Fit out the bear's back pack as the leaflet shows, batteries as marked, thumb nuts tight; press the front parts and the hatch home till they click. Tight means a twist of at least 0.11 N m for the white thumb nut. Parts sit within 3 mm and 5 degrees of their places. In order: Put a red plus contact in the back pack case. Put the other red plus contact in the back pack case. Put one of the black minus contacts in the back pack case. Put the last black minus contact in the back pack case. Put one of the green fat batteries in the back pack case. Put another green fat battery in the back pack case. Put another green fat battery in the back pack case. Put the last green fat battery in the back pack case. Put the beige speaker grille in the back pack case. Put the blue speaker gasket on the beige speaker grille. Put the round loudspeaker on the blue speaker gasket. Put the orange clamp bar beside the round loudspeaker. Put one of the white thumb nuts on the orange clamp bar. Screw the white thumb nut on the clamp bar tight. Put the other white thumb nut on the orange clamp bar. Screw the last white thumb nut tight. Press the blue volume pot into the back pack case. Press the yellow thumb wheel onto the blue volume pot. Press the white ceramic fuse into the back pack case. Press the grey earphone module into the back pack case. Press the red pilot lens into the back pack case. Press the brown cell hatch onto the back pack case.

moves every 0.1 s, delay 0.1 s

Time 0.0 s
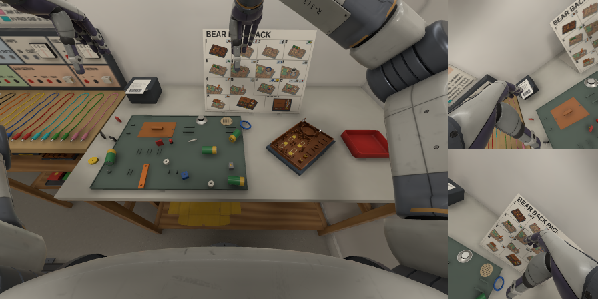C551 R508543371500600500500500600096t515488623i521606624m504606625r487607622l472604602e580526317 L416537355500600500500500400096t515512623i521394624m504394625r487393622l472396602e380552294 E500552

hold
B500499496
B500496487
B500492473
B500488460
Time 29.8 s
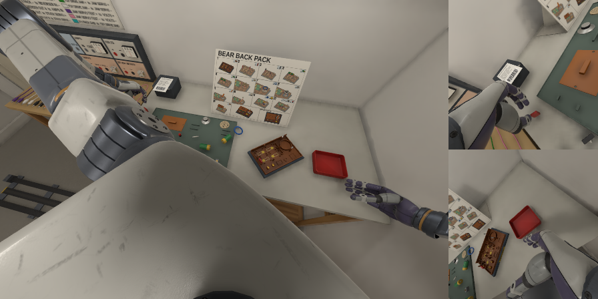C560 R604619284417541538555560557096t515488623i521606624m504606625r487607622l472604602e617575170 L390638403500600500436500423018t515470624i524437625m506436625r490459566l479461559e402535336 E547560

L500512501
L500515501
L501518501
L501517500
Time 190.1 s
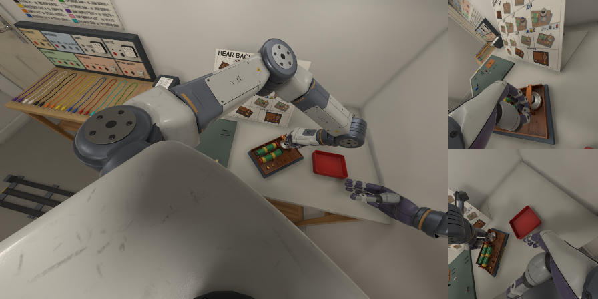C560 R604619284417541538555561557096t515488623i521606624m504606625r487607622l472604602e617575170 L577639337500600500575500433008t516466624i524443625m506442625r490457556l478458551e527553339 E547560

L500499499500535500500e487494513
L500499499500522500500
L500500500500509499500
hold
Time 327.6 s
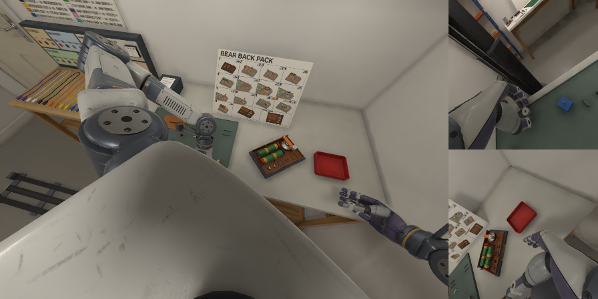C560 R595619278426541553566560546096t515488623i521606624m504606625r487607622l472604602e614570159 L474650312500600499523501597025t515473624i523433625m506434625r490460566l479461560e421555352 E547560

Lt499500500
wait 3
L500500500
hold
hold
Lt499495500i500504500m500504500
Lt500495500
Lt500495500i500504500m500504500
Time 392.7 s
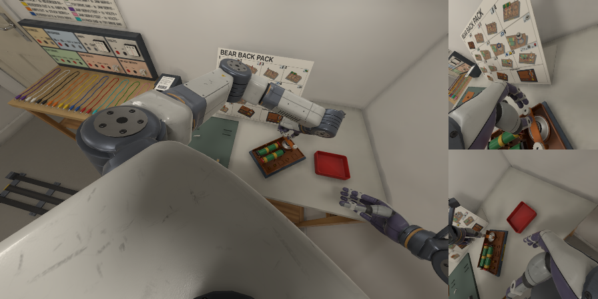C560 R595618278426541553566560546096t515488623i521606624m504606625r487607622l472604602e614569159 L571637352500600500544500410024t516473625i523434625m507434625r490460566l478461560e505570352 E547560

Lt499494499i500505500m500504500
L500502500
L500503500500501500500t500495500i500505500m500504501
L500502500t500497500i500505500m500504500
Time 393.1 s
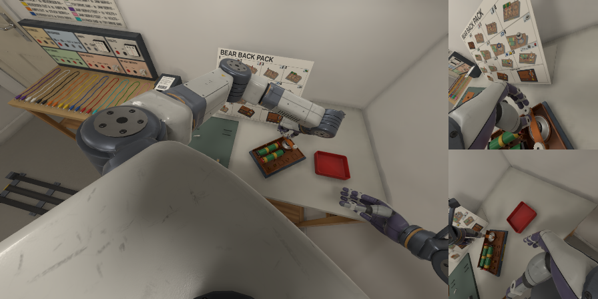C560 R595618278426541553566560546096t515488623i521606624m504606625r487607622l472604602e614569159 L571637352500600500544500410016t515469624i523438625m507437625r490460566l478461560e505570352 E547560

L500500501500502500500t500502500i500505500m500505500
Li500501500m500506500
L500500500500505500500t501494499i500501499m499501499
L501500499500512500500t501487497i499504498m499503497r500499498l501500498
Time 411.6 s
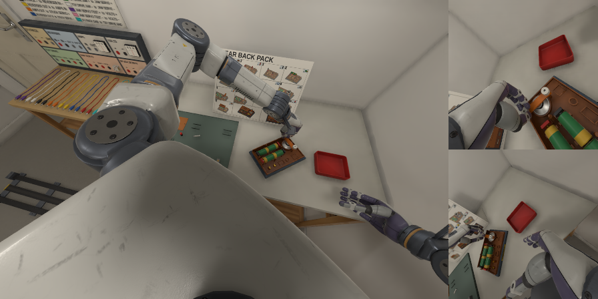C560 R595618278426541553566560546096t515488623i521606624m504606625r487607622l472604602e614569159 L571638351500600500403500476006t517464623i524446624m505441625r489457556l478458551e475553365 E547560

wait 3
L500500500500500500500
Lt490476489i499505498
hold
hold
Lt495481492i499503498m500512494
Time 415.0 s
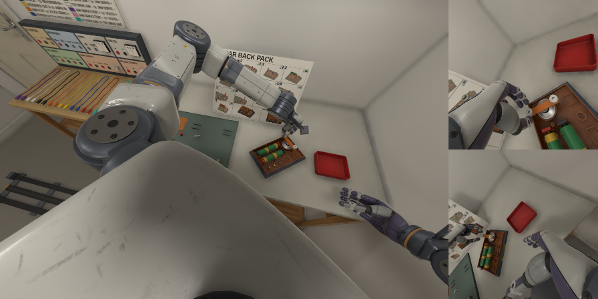C560 R595619278426541553566560546096t515488623i521606624m504606625r487607622l472604602e614569159 L570635352500600500415499448024t515473624i524434626m507433625r490459566l479461560e476554364 E547560

L500503500501481500500
L500503500501481500500
L500503500500481500500e516505496
L500504500500481500500
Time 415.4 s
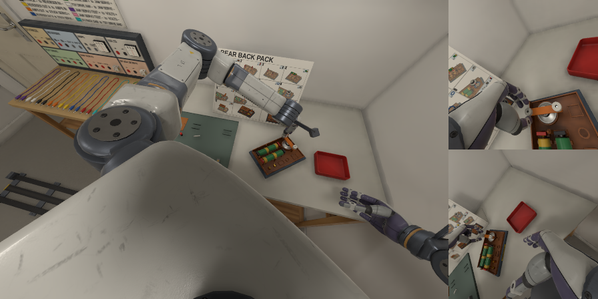C560 R595619278426541553566560546096t515488623i521606624m504606625r487607622l472604602e614569159 L570636352500600500432500426024t515473624i524434626m507433625r490459566l479461560e480558363 E547560

L501503500500481500500
L500504500500481501500
L500504500500481501500
L500504500500481501500
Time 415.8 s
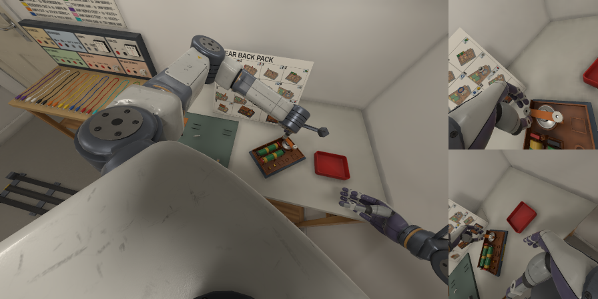C560 R595619278426541553566560546096t515488623i521606624m504606625r487607622l472604602e614569159 L570637352500600499455499411024t515473624i524434626m507433625r490459566l479461560e487561361 E547560

L501503500501482500500
L500502500501489500500
L500501499500496500500
hold
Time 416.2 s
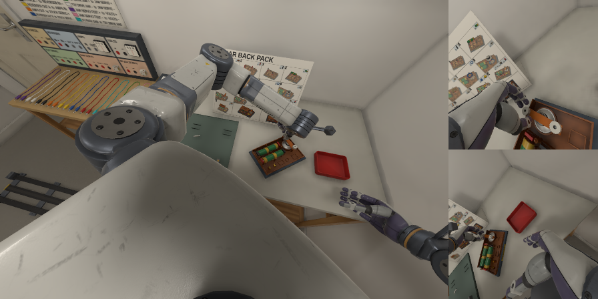C560 R595619278426541553566560546096t515488623i521606624m504606625r487607622l472604602e614569159 L570639352500600500477500403024t515473624i524434626m507433625r490459566l479461560e492564359 E547560

hold
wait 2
L500500501
hold
hold
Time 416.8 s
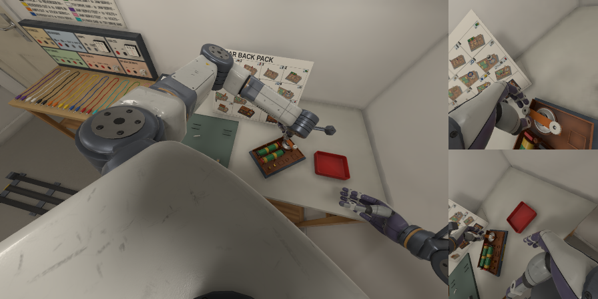C560 R595619278426541553566560546096t515488623i521606624m504606625r487607622l472604602e614569159 L570639352500600500477500403024t515473624i524434626m507433625r490459566l479461560e492564359 E547560

hold
Lt500495500i500507499m500504500
hold
Lt500495500i499506500m500504500
Lt500495500i499504500m500504500
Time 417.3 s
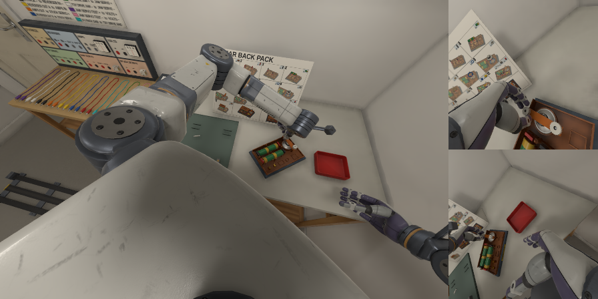C560 R595619278426541553566560546096t515488623i521606624m504606625r487607622l472604602e614569159 L570639352500600500477500403017t515470624i524440625m507436625r490459566l479461560e492564359 E547560

Lt500501500i500505500m500504500
Lt500501500i500501500m500504501
L500501500m500505500
Lm500505500
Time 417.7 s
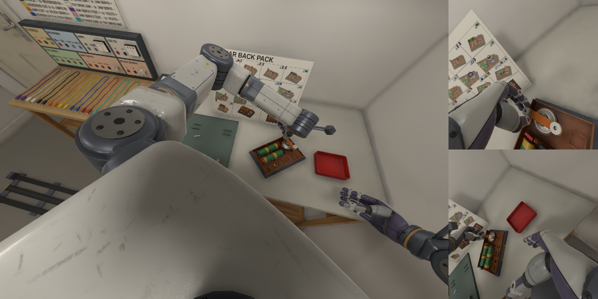C560 R595619278426541553566560546096t515488623i521606624m504606625r487607622l472604602e614569159 L570639352500600500477500403013t515470625i524442626m507441625r490459566l479461560e492564359 E547560

Lt500497499i500502499m500501499
Lt501492498i499504499m500502499r500500499l500500499
Lt501487496i499506498m499505497r500500497l500500497
Li499507498l501500497
Lt501491498i499506498r500500497
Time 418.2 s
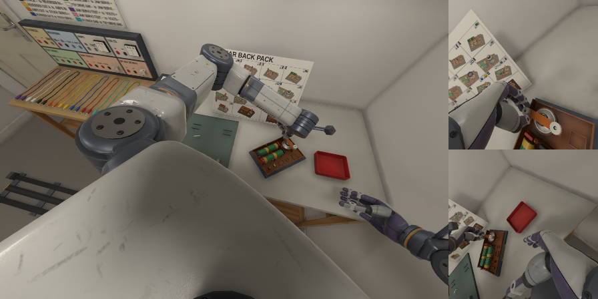C560 R595619278426541553566560546096t515488623i521606624m504606625r487607622l472604602e614569159 L570639352500600500477500403010t515467624i524443626m506443625r490460564l478461558e492564359 E547560

Lr500500497l501499498
Ll501499498
Lr500500497l500500498
Lm500504498l500500498
Lr500499497l500500498
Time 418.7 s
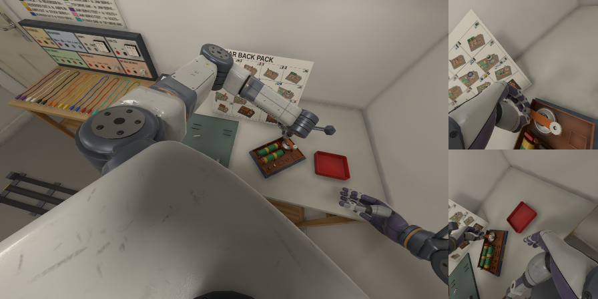C560 R595619278426541553566560546096t515488623i521606624m504606625r487607622l472604602e614569159 L570639352500600500477500403010t515468624i524443626m506443625r490460560l479460554e492564359 E547560

hold
Lt500491497r500499498l500499498
hold
L500500500500501500500t501489497i499507498m500505498r500499499
L500500500500506500500t502482494i498510496m500508496e498494502
L500500500500512500500t502478492i497512495m500510495r500499499
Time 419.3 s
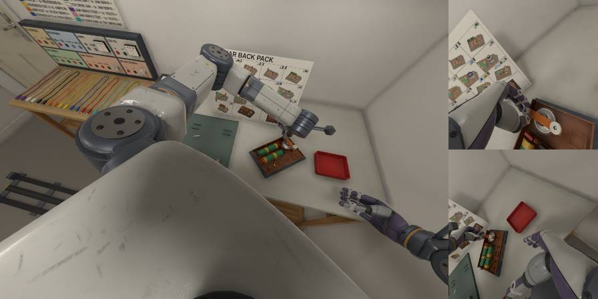C560 R595619278426541553566560546096t515488623i521606624m504606625r487607622l472604602e614569159 L570639352500600500476500403009t515467624i524443626m506443625r490458557l478459551e492564359 E547560

L500500500500515500500
L500500500500514500500m499509496
L500500500500509500500l500499500
hold
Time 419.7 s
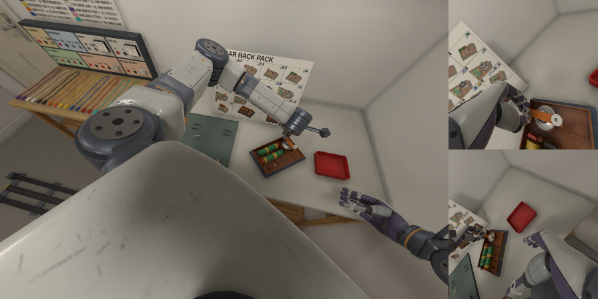C560 R595618278426541553566560546096t515488623i521606624m504606625r487607622l472604602e614569159 L571639352500600500458500409008t517467624i523443625m506445624r490458556l478459551e488562361 E547560

hold
hold
hold
L500500500500506500500t499479492r500499499
L500500500500512500500
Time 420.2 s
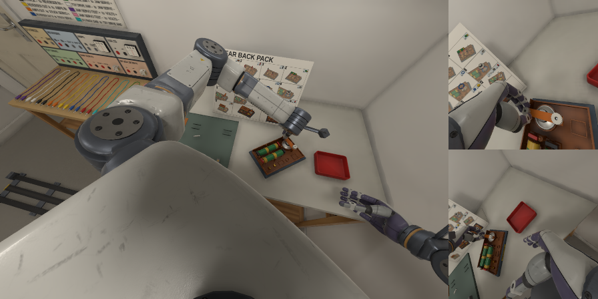C560 R595618278426541553566560546096t515488623i521606624m504606625r487607622l472604602e614569159 L570639352499600500457500410008t517467624i523443625m506445625r490458556l478458551e488562361 E547560

L500499500500516500500
L500499500500515500500t498476491i498513495m500510496
L500500500500510500500t498473489i497515494m499510495
Lt498475490m499509496
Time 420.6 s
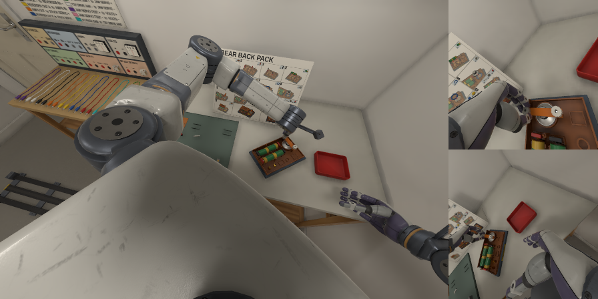C560 R595618278426541553566560546096t515488623i521606624m504606625r487607622l472604602e614569159 L570639352499600500440500420008t517467624i524443625m506445624r490457556l478458551e484561362 E547560

Lt499478492i497514495m500507497
Lt500475490i497516494m500508496
Lt501472488i497517493m500510495
Lt501471487i497517492m500510494
hold
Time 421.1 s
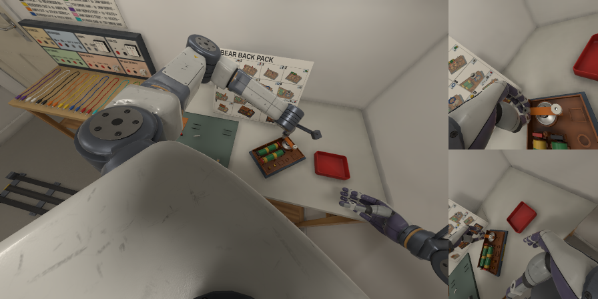C560 R595618278426541553566560546096t515488623i521606624m504606625r487607622l472604602e614569159 L570639352499600500438500422007t515466624i524443626m506446625r490457556l478458551e483560362 E547560

hold
hold
L502499499500507500500e496494502
L502499499500513500500
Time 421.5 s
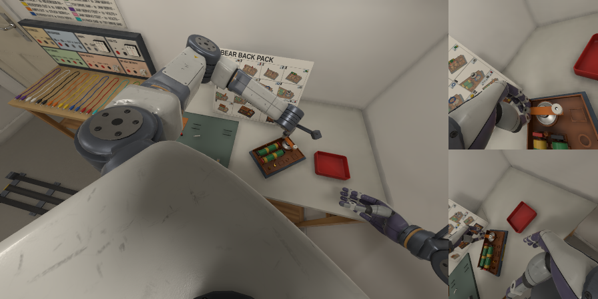C560 R595618278426541553566560546096t515488623i521606624m504606625r487607622l472604602e614569159 L570639352499600500438500422006t515466624i526444625m507446624r490457556l478458551e483560362 E547560

L501499499500511500500
hold
Lm498509496
hold
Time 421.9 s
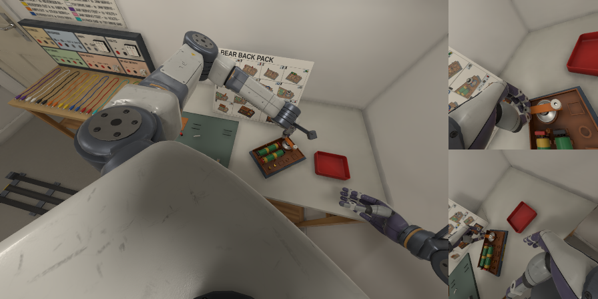C560 R595618278426541553566560546096t515488623i521606624m504606625r487607622l472604602e615569159 L570639352499600500429500430006t517466624i526443625m507446624r490457556l478458551e481559363 E547560

L502499499
L502499500500501500500
Li494516493m501511494
hold
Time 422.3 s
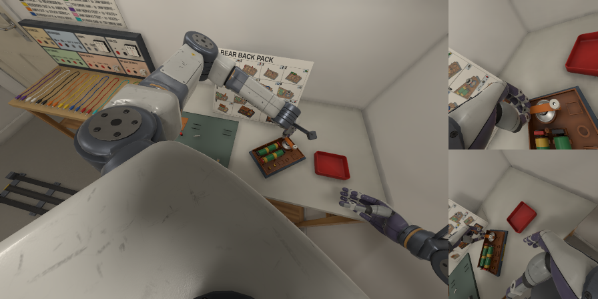C560 R595618278426541553566560546096t515488623i521606624m504606625r487607622l472604602e614569159 L570639352499600500429499430005t516465623i526445625m504446625r490457556l478458551e481559363 E547560

hold
L501499500500505500500
L501500500500509500500i494517492m499510495
L502500500500511499500
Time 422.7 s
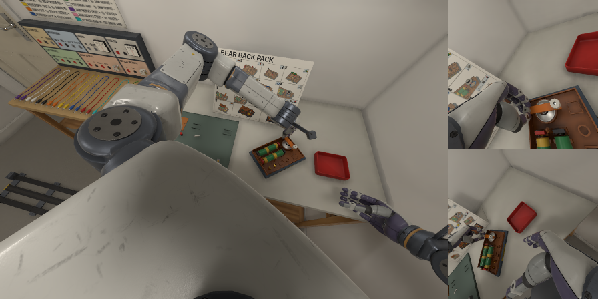C560 R595618278426541553566560546096t515488623i521606624m504606625r487607622l472604602e614569159 L570639352499600500427499432006t516465624i526444625m506446625r490457556l478458551e480559363 E547560

L501499500500511500500
L501499500500507500500
Lt498472488i498521491
hold
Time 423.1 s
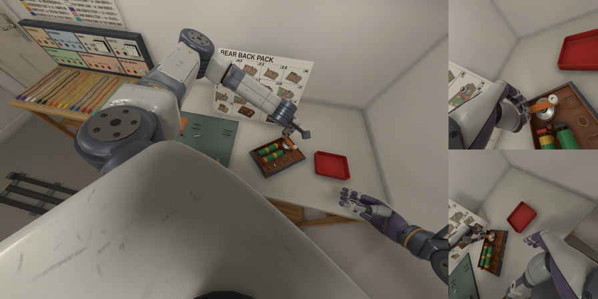C560 R595618278426541553566560546096t515488623i521606624m504606625r487607622l472604602e614569159 L571639352499600500418500442006t517466624i521441626m505447624r490457556l478458551e478558364 E547560

hold
Lt496472488m501508496
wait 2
Lt495471487m500506497
hold
L501500499500504500500
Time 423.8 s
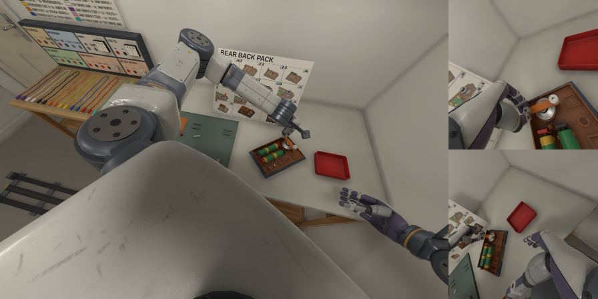C560 R595619278426541553566560546096t515488623i521606624m504606625r487607622l472604602e614569159 L570639352499600500418500442007t517466624i520441626m506447624r490457556l478458551e478558364 E547560

L501500499500509500500
L501499499500510500500t494471487e498494501
hold
Lt505476490i499524490m500506497
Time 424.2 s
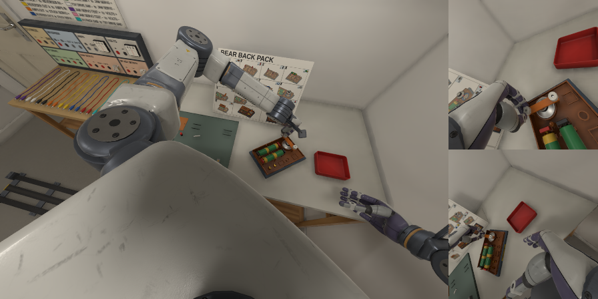C560 R595619278426541553566560546096t515488623i521606624m504606625r487607622l472604602e614569159 L571639353500600501413500450000t504455619i520443625m506449624r490457556l478458551e477556364 E547560

Lt513485494i501516494m499512493
Lm498515492
Lt512487495i497512495m497516492
Lt511487494
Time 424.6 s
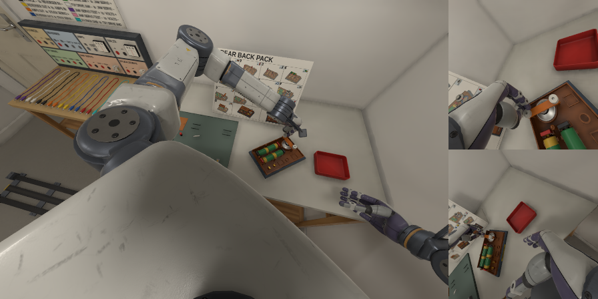C560 R595619278426541553566560546096t515488623i521606624m504606625r487607622l472604602e614569159 L571638353500600501413500451000t507448617i525449624m507444626r490457556l478458551e477556364 E547560

Lt511487494m498518490
hold
Lm498518490
L496499496t510495499i496507497m496513493r500501502l501501501
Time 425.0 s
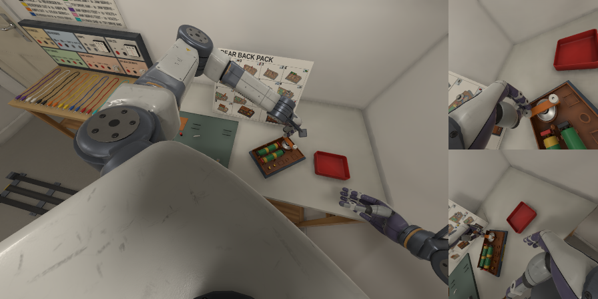C560 R595619278426541553566560546096t515488623i521606624m504606625r487607622l472604602e614569159 L571638353500600501413500451000t507448618i525449625m510444626r490457556l478458551e477556364 E547560

L496496496t507511504i499496499m496500497r500501504l501502505
L496494497t505523507i500487501m498492499r500502508
L496494498t505524506i500486501m499491499r500501504
L498494500t505520504i499488501r500500502l500500502
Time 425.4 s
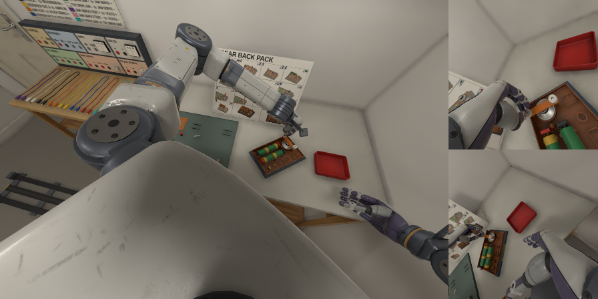C560 R595619278426541553566560546096t515488623i521606624m504606625r487607622l472604602e614569159 L571636352500600501413500451007t512461622i525441625m507439625r490459562l479460556e477555364 E547560

L500494501t503508501i499495500r500500502l500500502
Lt502502500i500499500
L500498500t500499500l500500502
Lr500500502
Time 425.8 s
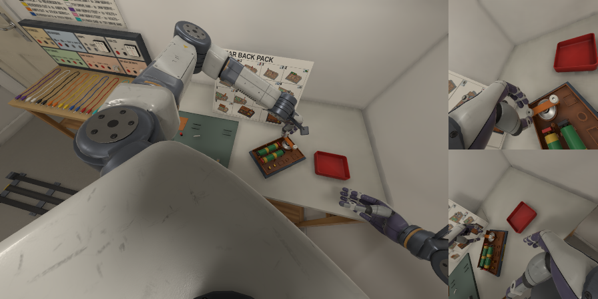C560 R595619278426541553566560546096t515488623i521606624m504606625r487607622l472604602e614569159 L571634352499600500413500451025t515474624i524433625m507434625r490459564l478460558e476554364 E547560

Ll500501501
Lr500501501
hold
hold
L500501499499493500500
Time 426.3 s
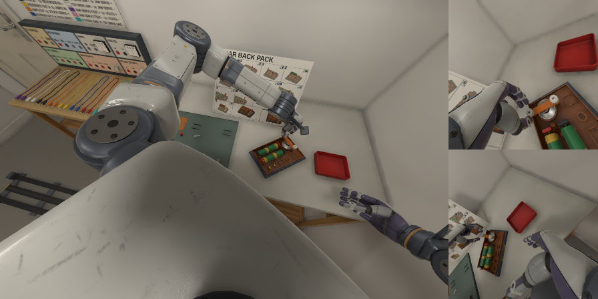C560 R595619278426541553566560546096t515488623i521606624m504606625r487607622l472604602e614569159 L571634352499600500413500451025t515473624i524433626m507434625r490460566l478461559e476554364 E547560

L500503499499485499500
L500504499500481500500e510507498
L500504500500481500500e514505497
L501503499500482500500
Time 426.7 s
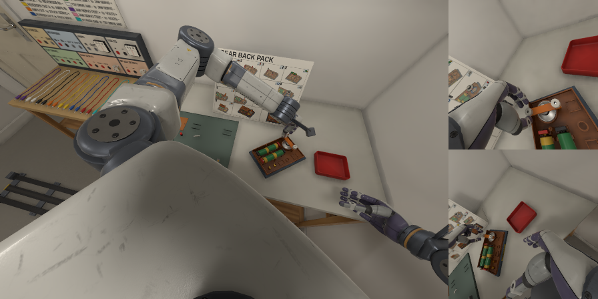C560 R595618278426541553566560546096t515488623i521606624m504606625r487607622l472604602e614569159 L571635352500600500425500434025t515473624i524433626m507434625r490460566l478461559e478556364 E547560

L500503500500482500500
L500503500501482500500
L500504501501481501500
L500504500500481501500
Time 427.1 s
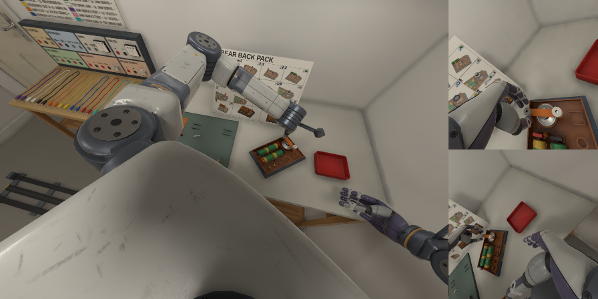C560 R595619278426541553566560546096t515488623i521606624m504606625r487607622l472604602e614569159 L571637352500600500444500417025t515473624i524433626m507434625r490460566l478461559e483559363 E547560

L500503500500482500500
L500504500500482500500e515504495
L500503500500482500500
L501502500500489500500
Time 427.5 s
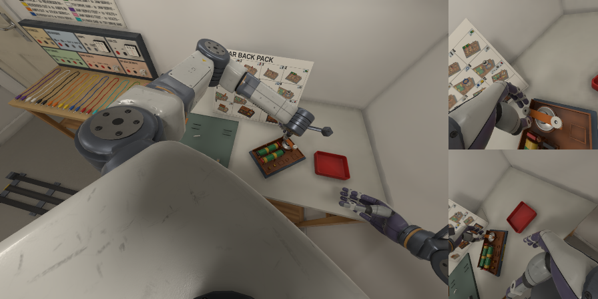C560 R595619278426541553566560546096t515488623i521606624m504606625r487607622l472604602e614569159 L571638352500600499468500405025t515473624i524433626m507434625r490460566l478461559e489562360 E547560

L501501500500496501500
hold
hold
hold
Lt500495500i500506500m499505500
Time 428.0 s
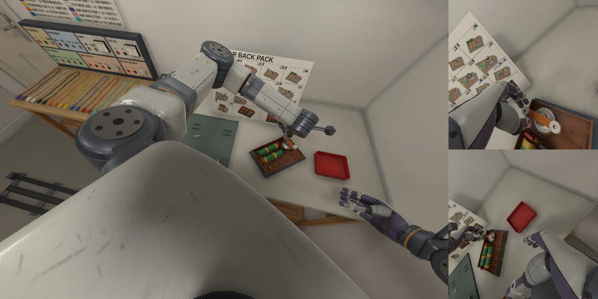C560 R595619278426541553566560546096t515488623i521606624m504606625r487607622l472604602e614569159 L571638352499600500475499403025t515473624i524433626m507434625r490460566l478461559e492563359 E547560

L500500500501500499500
Lt500495500i500506500m500505500
L499500500500500500500t500496500i500506500m500505500
Lt500501500i500506500m500505500
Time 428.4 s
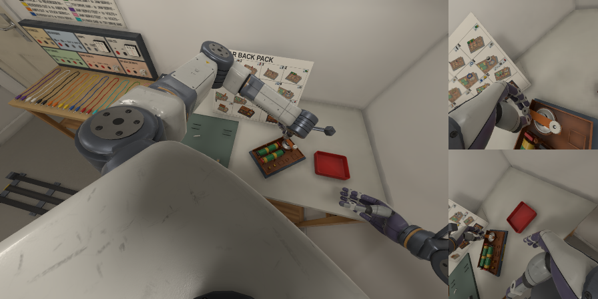C560 R595619278426541553566560546096t515488623i521606624m504606625r487607622l472604602e614569159 L571638352500600500475500403014t515468625i524440626m506439625r490460566l478461559e492563359 E547560

Li500506500m500505500
Lt500495499i499502499m500502499l501500500
Lt500489497i498504497m500503497r500500498l501500498
Lt501484495i498506496m500505496r500500497
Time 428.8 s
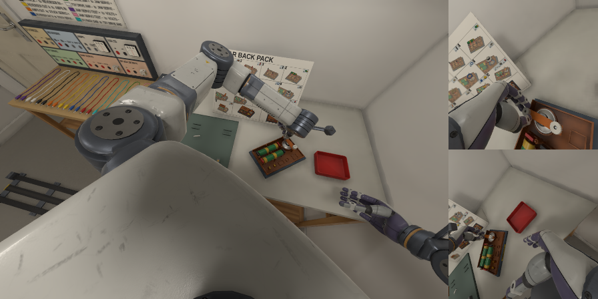C560 R595619278426541553566560546096t515488623i521606624m504606625r487607622l472604602e614569159 L571638352500600500475500403011t515468625i524443626m506442626r490460566l479461559e492563359 E547560

Li498508497m500506497l501500497
Lt501487496r500500497
Lr500500497l501500498
Lm499507497l500500498
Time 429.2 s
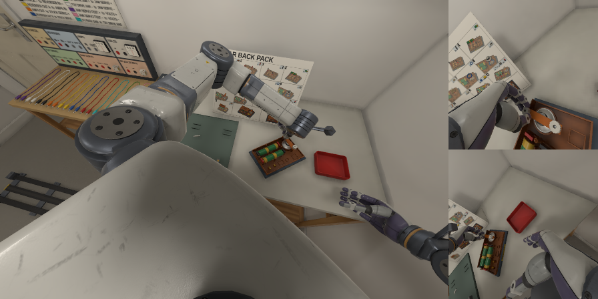C560 R595619278426541553566560546096t515488623i521606624m504606625r487607622l472604602e614569159 L571639352500600500474500403009t515466624i524443625m507442625r491460562l479461556e492563359 E547560

L499499500r500500497l500500498
hold
Lr499499497l500499498
hold
hold
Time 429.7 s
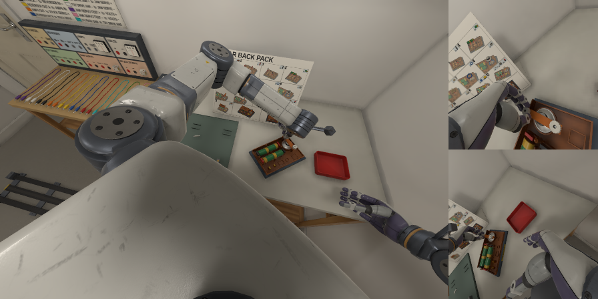C560 R595619278426541553566560546096t515488623i521606624m504606625r487607622l472604602e614569159 L570638352500600500474500403009t515467624i524443625m506442625r490460558l479460553e492563359 E547560

L499499500500506500500t501479493i498511496m500509496r500498499l500499499
L499499500500511500500t502474489i497514494m499512494
L499499500500514500500t502474489l500499499
L499499500500513500500t502474489i497515494m499513494r500499499
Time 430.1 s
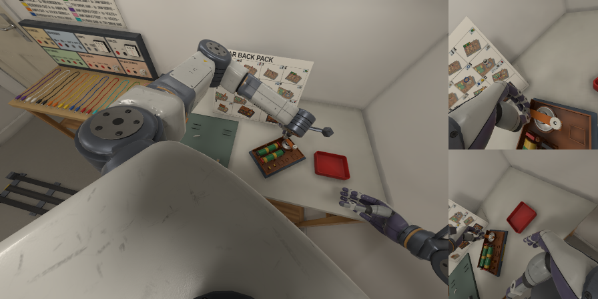C560 R595619278426541553566560546096t515488623i521606624m504606625r487607622l472604602e614569159 L570638352500600500465500406007t516465624i524443625m506442625r490458557l478459552e490562360 E547560

L499499501500508500500
hold
L499499501500501500500
hold
Lt499475489
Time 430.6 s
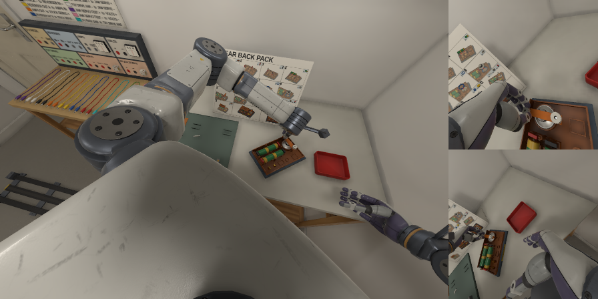C560 R595619278426541553566560546096t515488623i521606624m504606625r487607622l472604602e614569159 L570638352500600500456500410006t517465624i524444625m505443625r490457556l478458551e487562361 E547560

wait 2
L499499501500505500500
L499499501500511500500
L499499501500514500500e489493504
L499499501500513500500
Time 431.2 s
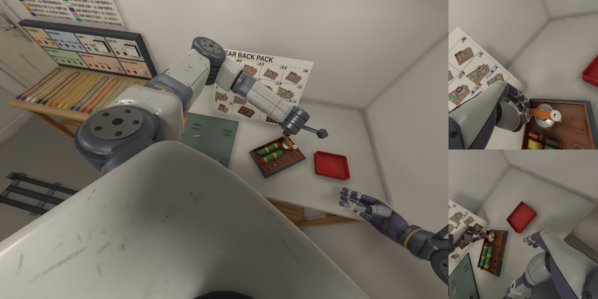C560 R595619278426541553566560546096t515488623i521606624m504606625r487607622l472604602e614569159 L570638352500600500449500414006t517465624i524444625m505443625r490457556l478458551e485561362 E547560

L500499500500509499500t497475489
hold
hold
Lt495475489m501511495
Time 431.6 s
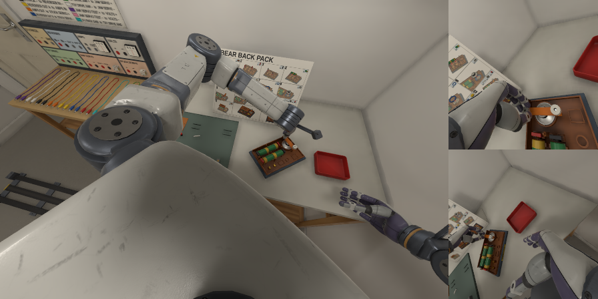C560 R595619278426541553566560546096t515488623i521606624m504606625r487607622l472604602e614569159 L570639352500600500439500421006t518464624i525444625m505444624r490457556l478458551e483560362 E547560

hold
hold
L500499500500506500500
L500499500500511500500
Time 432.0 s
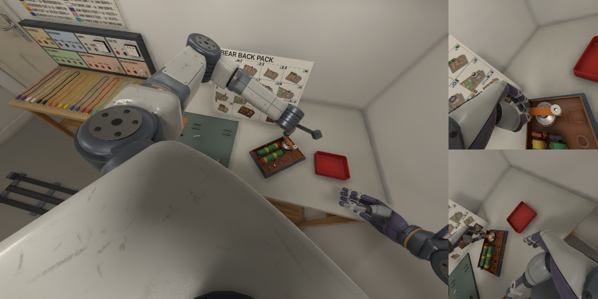C560 R595619278426541553566560546096t515488623i521606624m504606625r487607622l472604602e614569159 L570638352500600500439500421007t518465624i525443626m506443625r490457556l478458551e483560362 E547560

L500499500500509500500t494475489i496514494m499511494
L500499500500504500500
hold
Lt493475489i497515494
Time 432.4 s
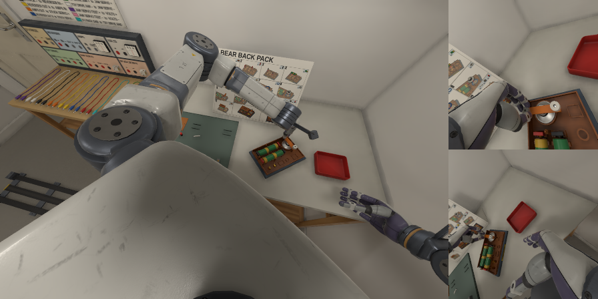C560 R595619278426541553566560546096t515488623i521606624m504606625r487607622l472604602e614569159 L570638352500600500431500427007t518465624i523443626m505443625r490457556l478458551e481559363 E547560

hold
hold
L500499500500503500500t492475489
L500499500500506500500
hold
